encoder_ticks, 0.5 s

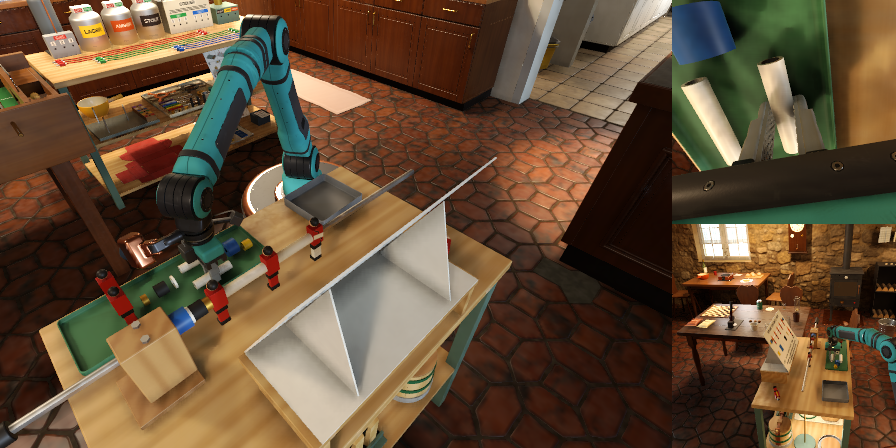R joints 9 20 88 0 71 35, 838 -124 19, 0 0 -100, 70 71 0, 20. Base. Camera 1393 177 672, -75 -2 -66, -2 100 0
2151,2280,3054,2048,2856,2451,20,0,0,2048

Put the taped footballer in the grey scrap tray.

2151,2281,3054,2048,2856,2451,44,0,0,2048
